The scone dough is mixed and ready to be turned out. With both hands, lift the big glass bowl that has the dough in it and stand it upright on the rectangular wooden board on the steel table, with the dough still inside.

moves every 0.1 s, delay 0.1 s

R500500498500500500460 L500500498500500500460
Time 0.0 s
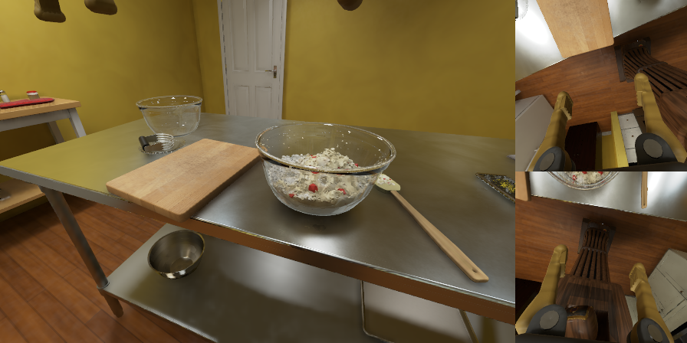C528 R528495289500600500589499454100e579425234 L444491331501600500588499453100e466405261

R502502503503500500460 L504503501502499498460
R506508510507499501464 L512509505504498496460
R513515519512498501500 L522516509507497492471
R519521526517497502500 L531522513510496489500
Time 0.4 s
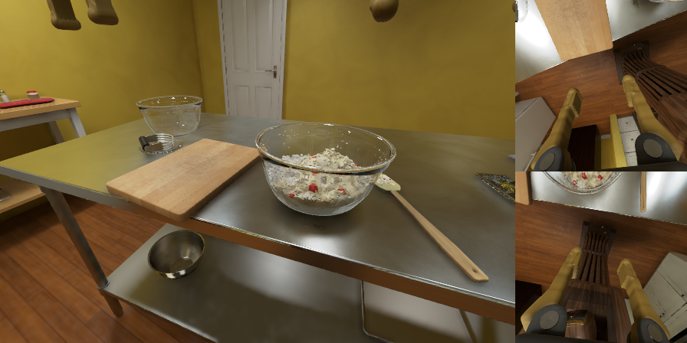C528 R529496291500600504589502454058e580425234 L446493332504600502589498454058e465405262

R523525531520497502500 L537527516512496487500
R523527533522497503500 L539529518514495486500
R523526534522497502500 L540529518514495486500e490508529
R524526535522497502500 L540529518514495485500e484508533
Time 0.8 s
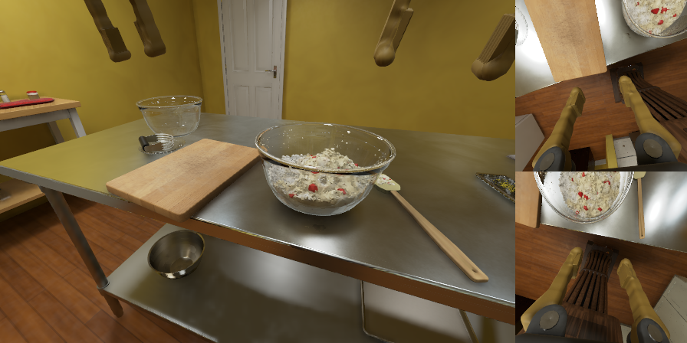C528 R537505302497596526590514459058e586429233 L459503338517597516590491458058e462404264

R524526534522497502500 L540529518514495485500e476510539
R524526534522497503500 L539529518514495485500e460513547
R521525530521497502500 L535527516513494487500e444518554
R519522527519497502500 L530525513510495488500e424530561
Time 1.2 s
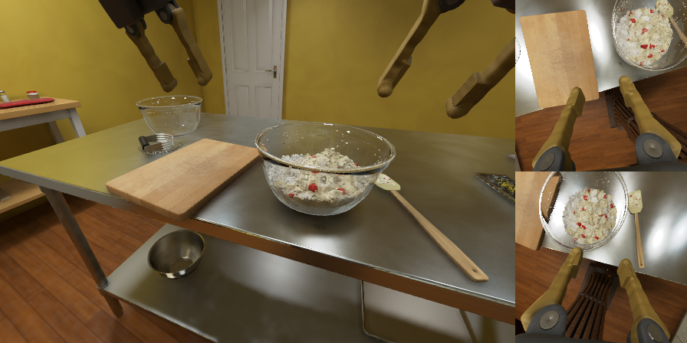C528 R545514315493587549591526467058e592434232 L473513344532589532590482461058e452405272

R516519523516498501500 L526523510509496490500e409549567
R517520524516498502500 L529523511509496489500
R519522527518497502500 L533523515512495488500
R522525529520497502500 L534523518513494486500
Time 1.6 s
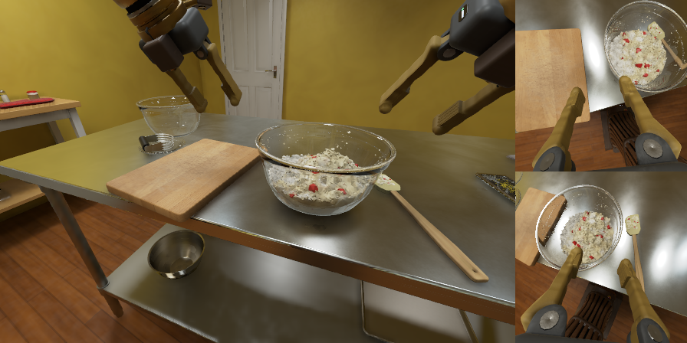C528 R551521324489575565591534476058e598443233 L484521348540581542589475463058e419417290

R522525529520497502500 L533522520514494486500
R519521524518498502500 L528519517512495487500
R515517519515498502500 L522517513510496489500
R510511512510499501500 L515512507507497492500
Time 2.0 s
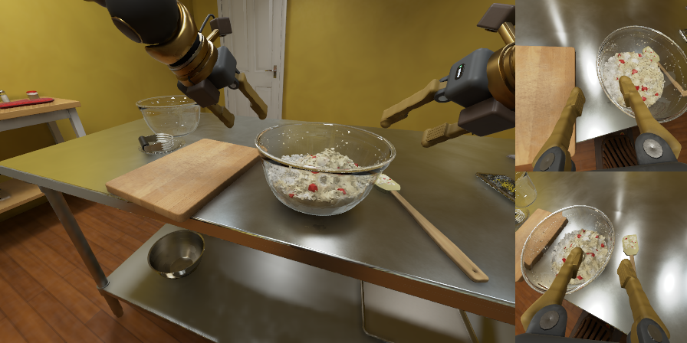C528 R558528334485559579591540487058e606462232 L495528355548568555588467464058e405445306

hold
R501502501
R499500499501500500500
hold
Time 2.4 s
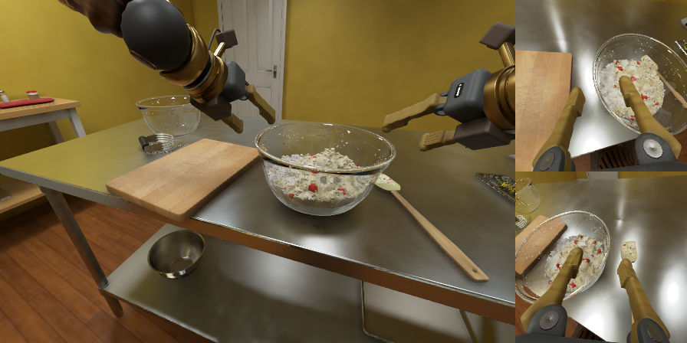C528 R561531337484554583591541490058e608470231 L498531357550563560586464465058e406454310

hold
hold
hold
R498500496
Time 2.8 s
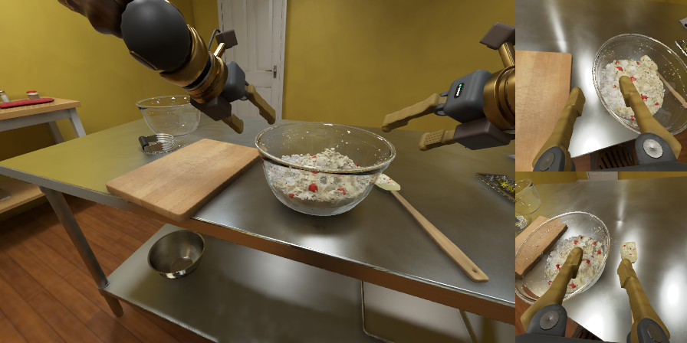C528 R561531337484553583590542491058e609471231 L498531357550563560586464464058e405454310

R498500495 L498499497
hold
hold
hold
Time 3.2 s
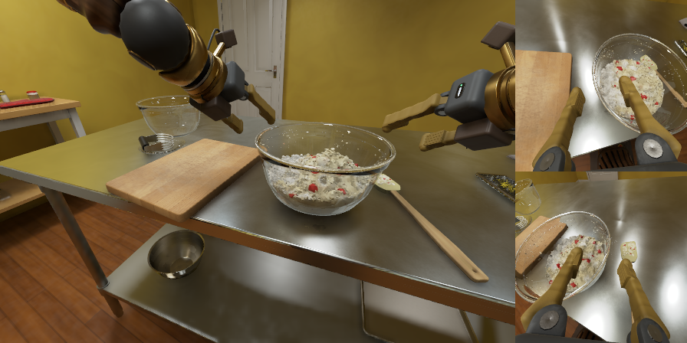C528 R561531336484553583590542491058e609471231 L498531356550563559586464464058e405454310

hold
R498509503 L502509502
R497518508 L505518505
R496529513 L508529509
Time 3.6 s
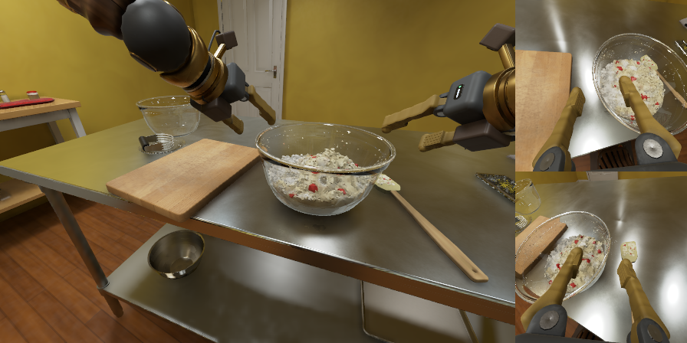C528 R561531337484553583590542491058e609471231 L498531356550563560586464464058e406454310

R495533516 L509533511
R496530513 L508529509
R496522509 L506522506
R497512504 L503512502
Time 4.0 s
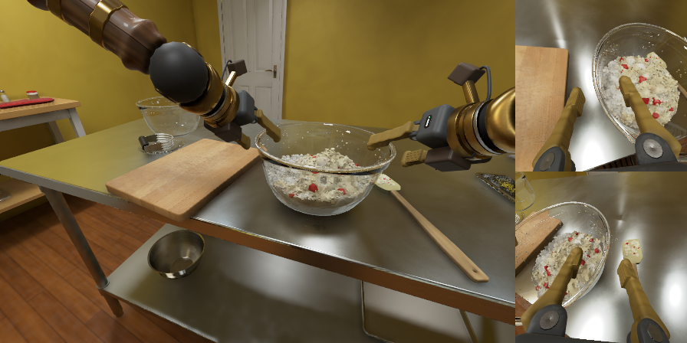C528 R559542343484553583590542490058e605479236 L502542360550563559586464465058e411461314

hold
R499502498
R499500497500500499500
L498500499
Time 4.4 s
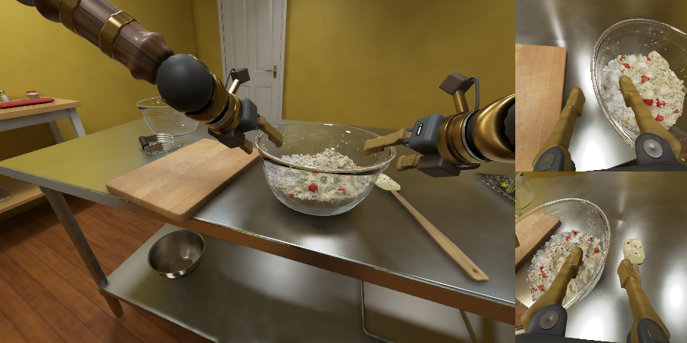C528 R559544344484553583590542491058e604481238 L502544361550563560586464464058e413463315

R499500498
R499500498500500500460e493506507 L498500499500500501460
R499500498500500500460 L498500498500500501460
R499501497500500500460 L499499498500500500460
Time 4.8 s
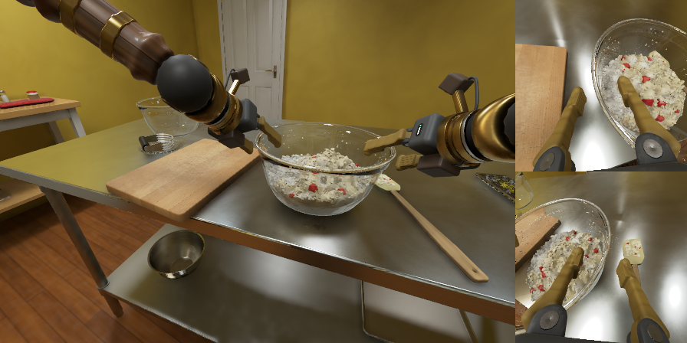C528 R559544344484553583591541491048e604482238 L502545361550563559586465464046e413463315

R499501497500500500460 L499500498500500500463
R499501497
hold
L499499499
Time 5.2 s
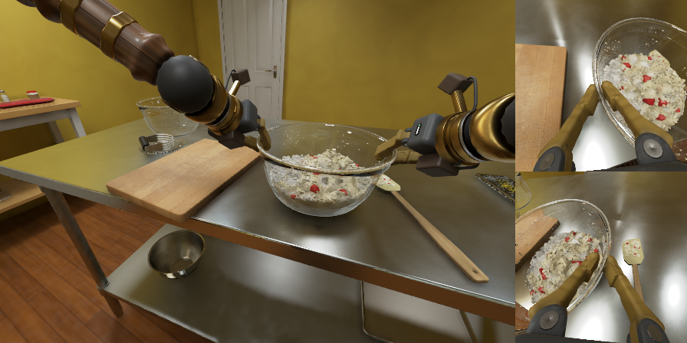C528 R559544344486554583591540489007e604482238 L502545361550563559586465464004e414463315

hold
R498498496 L499496500
R498492496 L499490500e508498502
R498483496 L499481500
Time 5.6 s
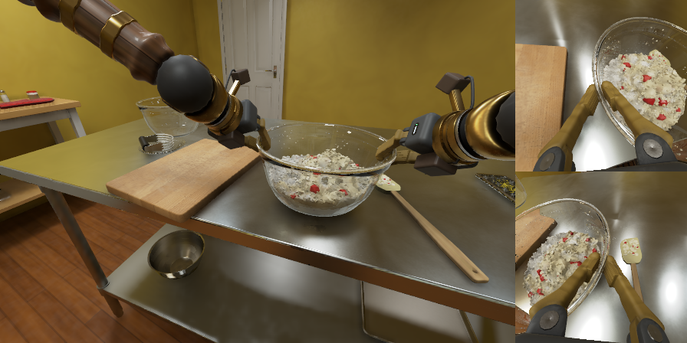C528 R559544344489555583591539486005e603482238 L502545361550563559587465464004e414463315

R498470496 L499469500
R497459495 L498460500
R497453495 L498456499
R497457492 L498464498
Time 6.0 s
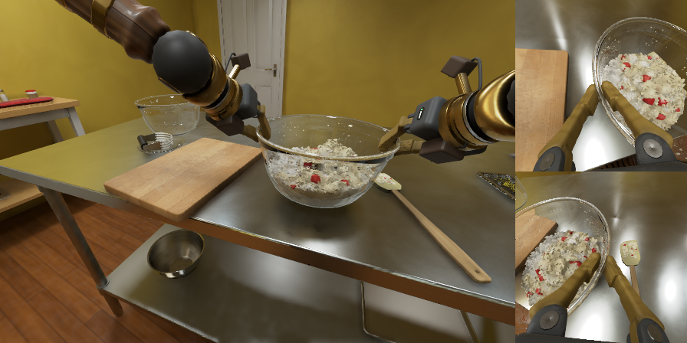C529 R559540344489556582591539486004e603476237 L502539360549565559587466464004e412458313

hold
hold
hold
hold
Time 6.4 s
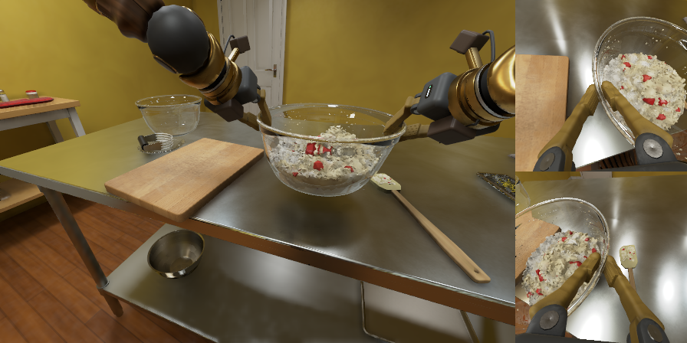C529 R560533343489556582591539485004e603469237 L502533360550564559587466464004e412453311

hold
hold
hold
hold
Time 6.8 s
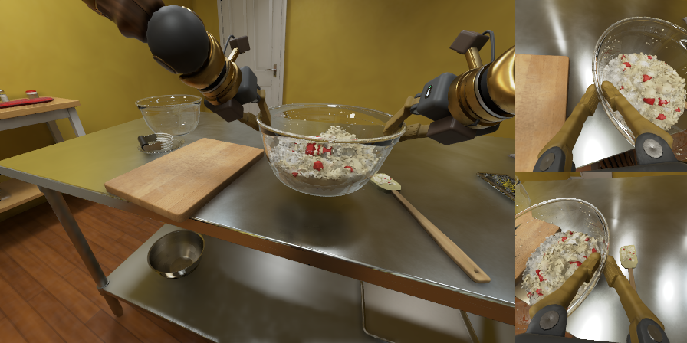C529 R559533343489556582591539485004e603469237 L502533360550564559587466464004e412453311

hold
hold
Re500505501
Re503512498
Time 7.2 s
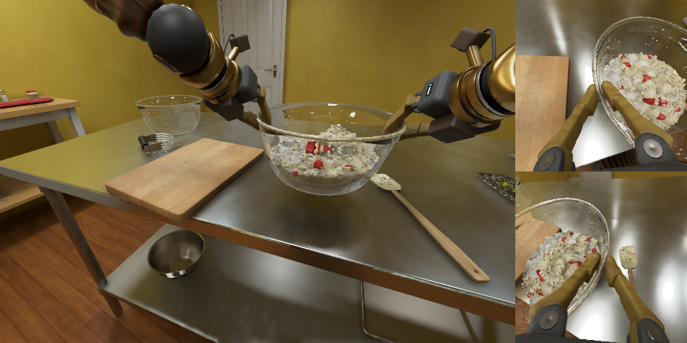C528 R560532344490556582591539485004e603469237 L502532360550564559587465464004e412453312

Re504524498
Re506525495
R494490495e502529499 L495492500
R487490497e498515503 L488492502
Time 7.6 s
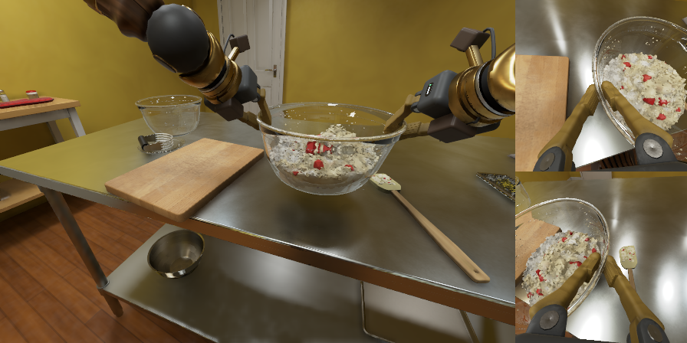C528 R560532344490556582591538485004e604474236 L502532360550564559587465464004e412453312

R477490499503494503500e490505512 L478493504
R465489503e483500518 L465492507501498498500
R454490505503493502500e477502524 L454493509
R445490508e471505527 L445493510500497499500
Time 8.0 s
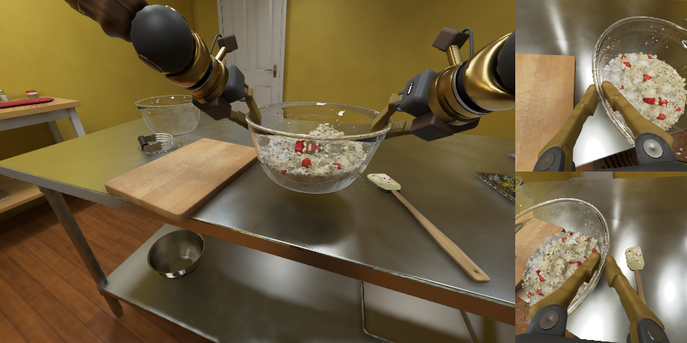C528 R553532346489556582591539486004e602478238 L495533362550564559587465464004e407453310

R440490509503493503500 L440493512
R438489511503492503500 L437491512501497499500e470502482
R436490511 L435492512501497499500e473502481
R436490511503492503500 L434491512501496499500e477500481
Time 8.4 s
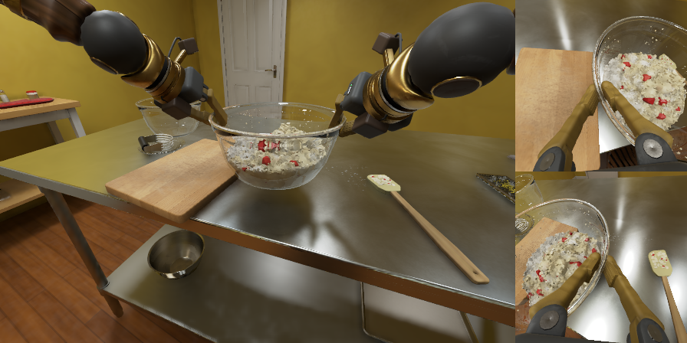C528 R534532351488556582591539488004e592480248 L477533366549564560587465466004e392455302

R437490510 L433490512
R437490510503493503500e455507521 L433490512501496500500
R438488509503493503500e453507519 L434488511
R438488508503493503500e452511516 L434488510
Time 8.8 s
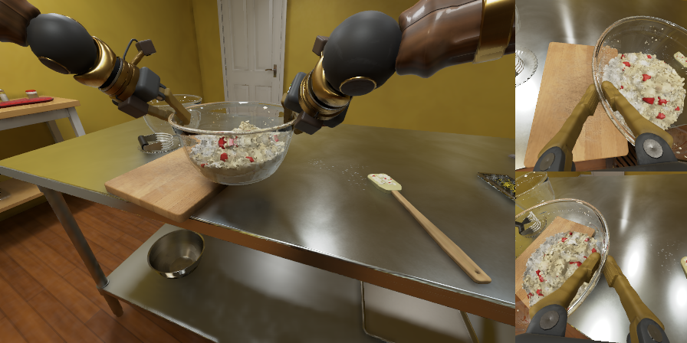C529 R514533357486556582592539490004e576481257 L456534370548564560588465468004e381455292

R440488508503493503500e451512513 L436489510502497500500
R444492507503493503500e452513510 L441492509502497500500
R452494505503493503500e458511506 L449494507502497500500
R464499501502493503500e467511503 L461499504
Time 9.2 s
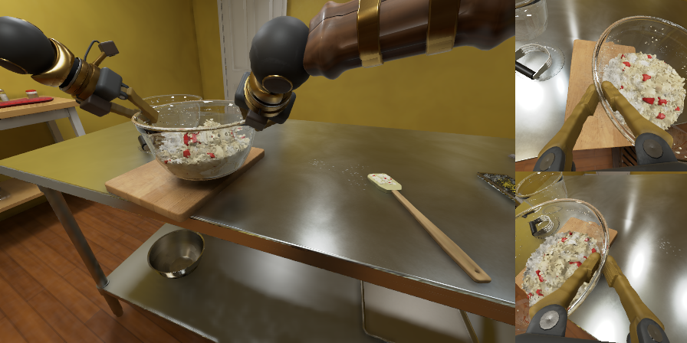C529 R495533362484556582592538491004e558484262 L437534375546564561589465469004e377452285

R476502497e478512501 L473502501501498500500
R487504494 L483503499501498500500
R493503492502494503500 L490502497
R496500492 L493499496
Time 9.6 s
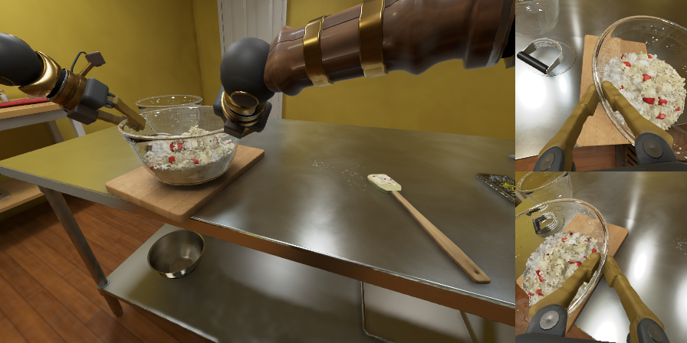C529 R488538364484556581592538492004e547488263 L429539376546564562589465471004e375455284

R497499491 L494497496
hold
L494497497
R497497492
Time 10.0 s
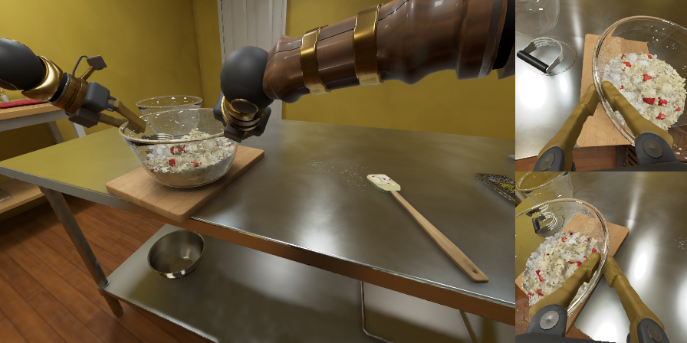C528 R488539365483555582592539493004e546489264 L429539377545564562589465471004e374457285

hold
hold
hold
R497502493502494503540 L494497496501499499540
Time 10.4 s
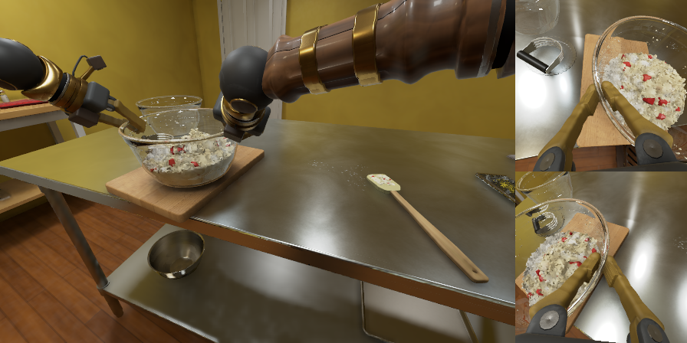C528 R487539364484555582592538492004e546489264 L429539377545564562589465470004e374457285

R497502493502494503540 L494497496501499499540
R498502494501495503540 L494497496501499499540
R499500497501497501535 L496496496501499499539
hold
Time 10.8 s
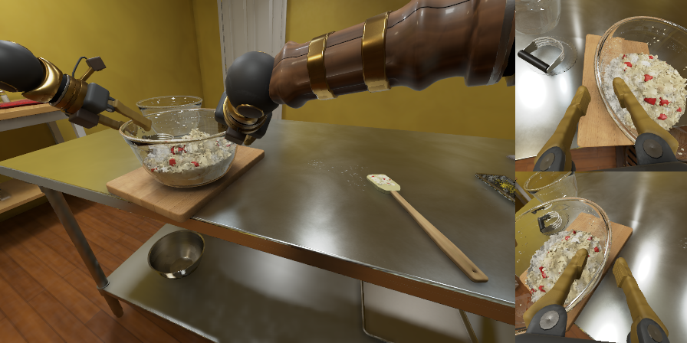C528 R487539364479554582591541497053e548490264 L429540377545563563589465471045e374458286

R500500496500499500500
R500500495 L496496494
L496496494500500501500
R500498495 L496495494
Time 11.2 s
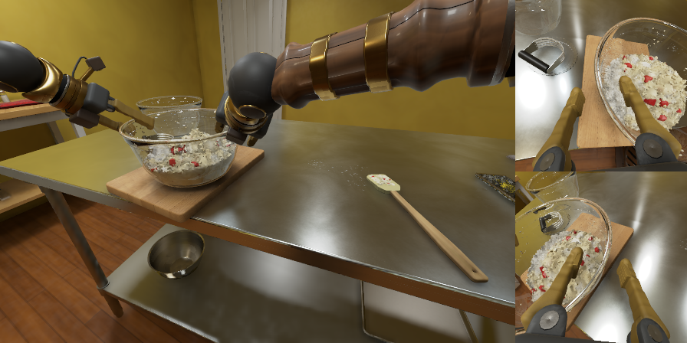C528 R487539364478553582591541498058e548490264 L429540378545563563589465471058e374458285

R501490491 L494487491
R502483487 L492481489499500501500
R503478485 L491476489498501501500
R503479484500500500500 L491477488e525465512
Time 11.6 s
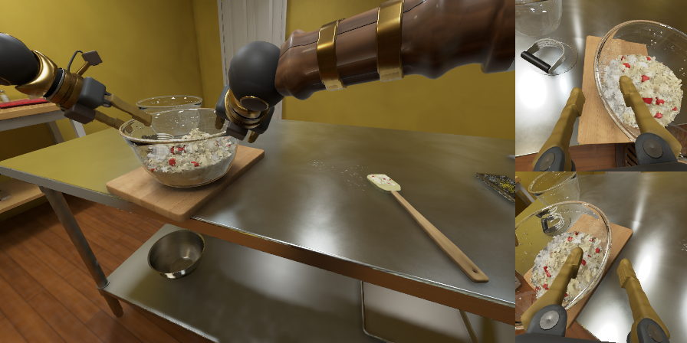C528 R487537363478553582591541498058e550488264 L428537376545564563589465471058e374455284

R503480486 L491478487498501500500e528464513
R503481486 L491478487501500499500e529465512
R505477481 L487475484e531462509
R509473472 L482471479503499499500e533459504
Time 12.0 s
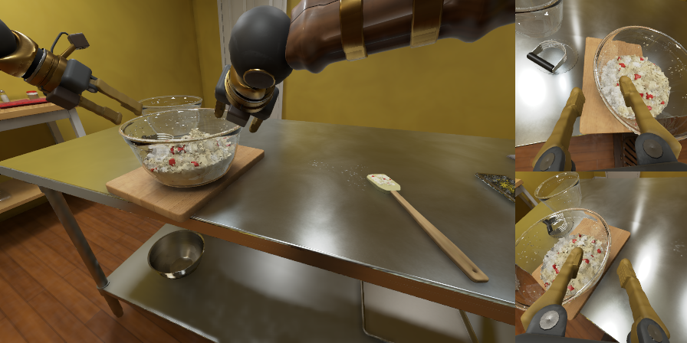C528 R488529358478553582591541498058e556483264 L426529373546565561589464471058e379443283

R512473467 L477470477e533461502
R512478467 L478471479502499500500e530467501
R508485475 L483476486e523479504
R504492486 L490483493e515491507
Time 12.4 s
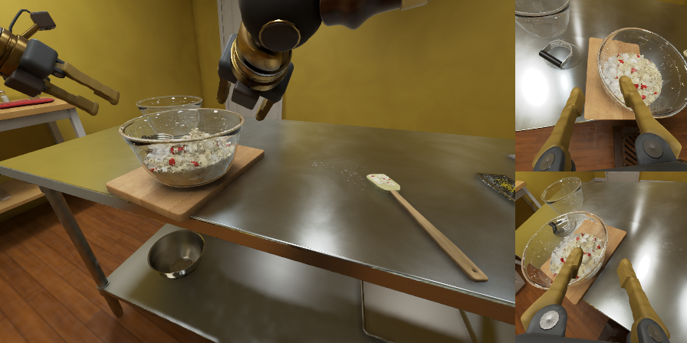C528 R492521350478553582591541498058e565478262 L419523366545565561589465471058e387429280

L496489498502500499500e509500510
Le505504511
hold
hold
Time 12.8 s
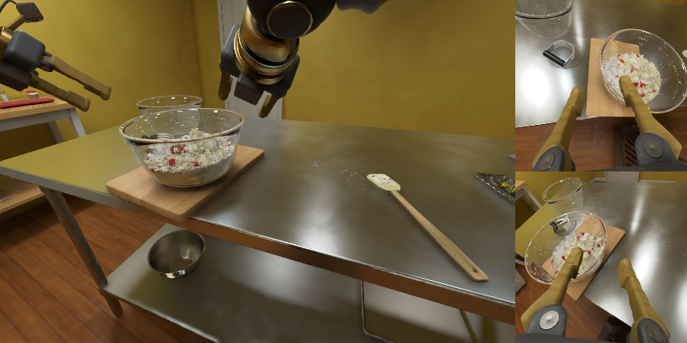C528 R493519347478553582591541498058e567476261 L417521365545564562589465472058e389426279

hold
hold
L501491501
L502489501
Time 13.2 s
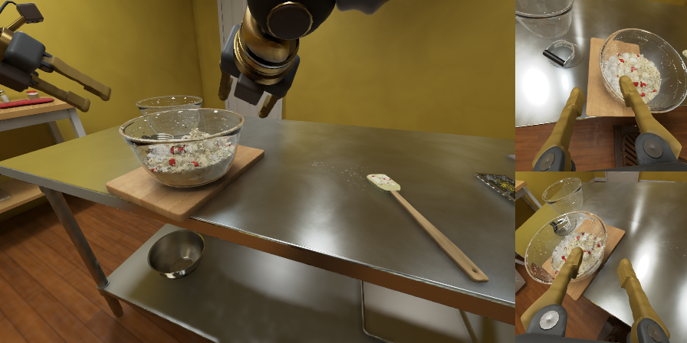C528 R493519347478553582591541498058e567476261 L417521365545564562589465472058e389426279

L502488501
L502488501
L502489501
hold
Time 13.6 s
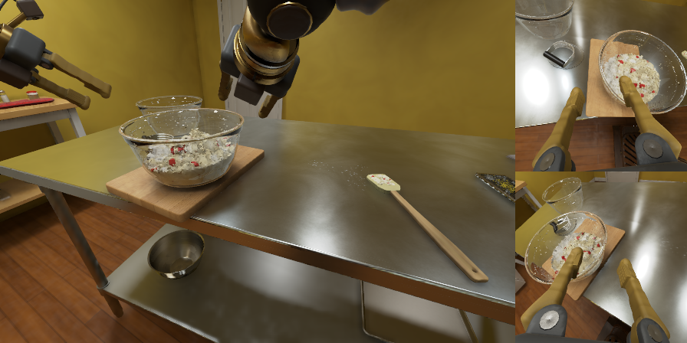C528 R493519347478553582591541498058e567476261 L417520365545564562589465472058e390425279

hold
hold
hold
hold
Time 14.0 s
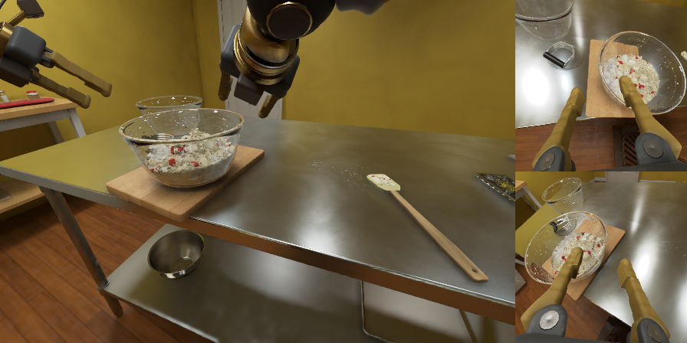C528 R493519347478553582591541498058e567476261 L418519365545564562589465472058e390425279

hold
hold
hold
hold
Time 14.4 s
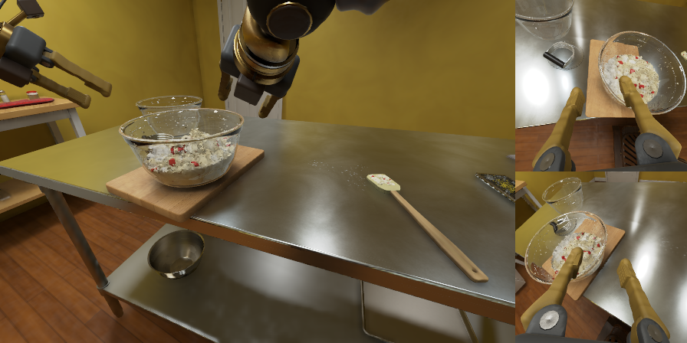C528 R493519347478553582591541498058e567476261 L418519365545564562589465472058e390425279

hold
hold
hold
hold
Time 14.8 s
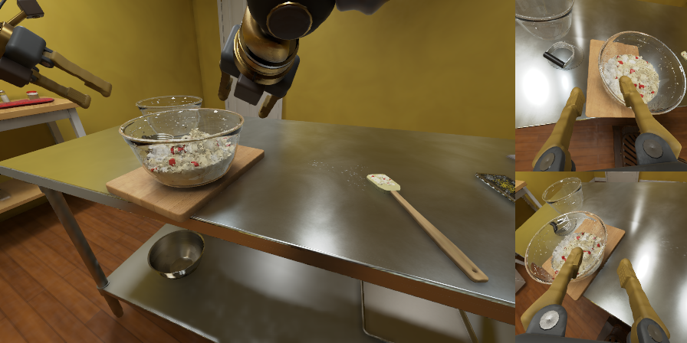C528 R493519347478553582591541498058e567476261 L418519365545564562589465472058e390425279

done
